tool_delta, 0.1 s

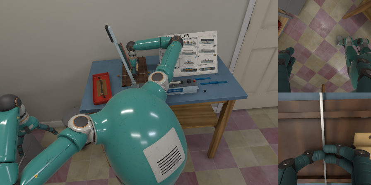R -100 813 1134, -1 100 -1, -8 1 100, 0, tips 0 -7 128, 12 6 129, -12 6 130. L -493 652 455, 0 100 0, 78 0 63, 126, tips 0 75 145, 12 -74 147, -12 -74 147. Base. Camera 826, -5 66 75, 100 8 0

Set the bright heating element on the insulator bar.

R502498488t500500501i500500500m500499500 L500500500
